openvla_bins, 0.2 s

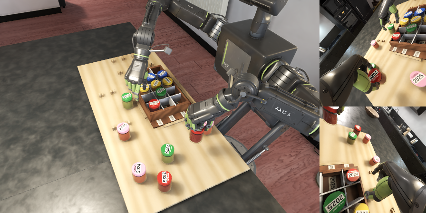R -79 -57 964, 0 71 71, -35 66 -66, 38, tips 15 10 124, 15 84 125, 6 44 74, -10 41 65, -21 39 59. L 126 68 779, 0 71 70, 99 8 -7, 25, tips 15 -18 124, 15 -73 125, 7 -44 67, -10 -40 59, -21 -40 54. Base. Camera 759, 0 -71 -70

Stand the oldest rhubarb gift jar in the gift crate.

100 123 138 128 128 128 102 128 128 128 128 128 128 128 128 128 128 127 129 128 128 128 122 100 147 127 134 135 27 128 128 128 128 128 128 128 128 127 128 128 127 128 128 127 128 128 128
